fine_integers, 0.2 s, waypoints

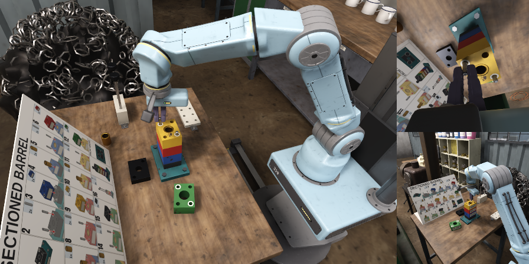R 590 -160 175, 1 -1 -100, -96 27 -1, 7. Base. Camera 702 363 667, -29 -64 -72, -93 35 7
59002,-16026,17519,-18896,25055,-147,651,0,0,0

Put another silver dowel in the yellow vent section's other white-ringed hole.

59002,-16026,16519,-18751,25156,-164,0,0,0,0
